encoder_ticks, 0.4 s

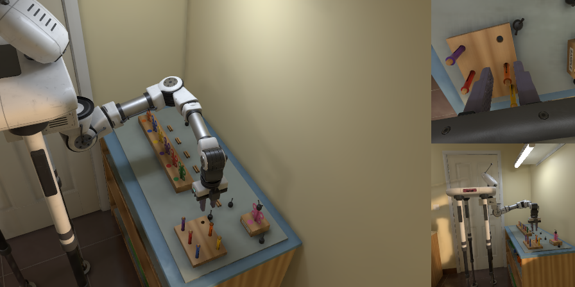R joints -7 104 91 106 77 86 -7, 577 -350 142, 1 0 -100, 100 -1 1, 28. Torso joints 620. Base. Camera 155 -1020 1117, 40 64 -66, 88 -46 9
1964,3229,3081,3252,2927,3024,1963,28,620,0,0,2048

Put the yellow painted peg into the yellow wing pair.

2130,3211,3115,3084,2940,3027,1968,28,620,0,0,2048
